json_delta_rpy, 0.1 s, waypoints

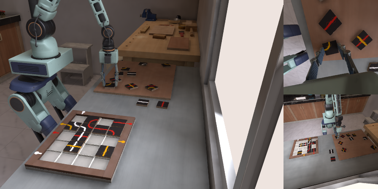R 364 51 39, 0 0 -100, 98 18 0, 54. Base. Camera 761 -1087 573, -17 88 -45, 98 19 2

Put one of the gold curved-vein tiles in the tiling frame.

{"arm": {"position": {"x": -0.3, "y": -2.0, "z": 16.0}, "rotation": {"roll": 0.0, "pitch": -0.1, "yaw": -0.5}, "grip": 0.35}}
